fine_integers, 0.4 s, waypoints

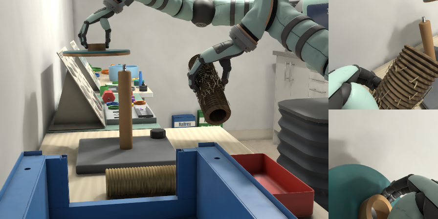R 699 -233 1095, 0 0 -100, 100 0 0, 46, tips 12 9 105, 18 67 105, 4 68 105. L 458 163 1019, 5 -35 -94, -100 -5 -4, 49, tips 12 -8 104, 18 -70 105, 3 -70 106. Base. Camera 707 1099 1152, -15 -97 -19, -99 16 -1
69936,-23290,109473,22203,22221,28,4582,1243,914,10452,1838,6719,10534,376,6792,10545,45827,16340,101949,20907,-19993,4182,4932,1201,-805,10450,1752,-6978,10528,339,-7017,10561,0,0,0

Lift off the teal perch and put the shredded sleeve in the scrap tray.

69916,-23293,109566,22205,22218,37,3058,1539,4118,9654,1716,4649,10048,424,5668,10326,38293,25384,91959,22896,-22876,-1507,3403,1457,-4003,9753,1681,-4787,10128,279,-5820,10317,-3,-8,-3
